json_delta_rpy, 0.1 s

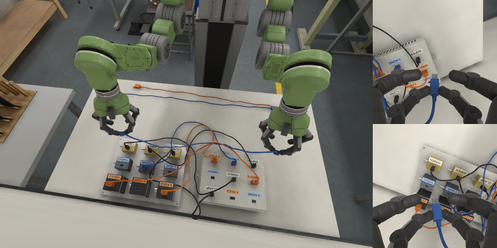R 638 -310 1060, 21 -8 -97, -35 93 -16, 36, tips 18 -26 131, 18 26 131, -18 17 147, -18 -9 144. L 636 197 1062, 24 17 -95, 33 91 25, 36, tips 18 26 130, 18 -26 131, -18 -13 146, -18 13 146. Base. Camera 865 -44 1580, -46 -9 -89, -14 99 -3

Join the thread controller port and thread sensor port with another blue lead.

{"right": {"position": {"x": 13.7, "y": 7.9, "z": -2.0}, "rotation": {"roll": 2.5, "pitch": -2.1, "yaw": -2.5}}, "left": {"position": {"x": 10.7, "y": -16.8, "z": 1.2}, "rotation": {"roll": -2.4, "pitch": -2.5, "yaw": 2.6}, "grip": 0.29}}
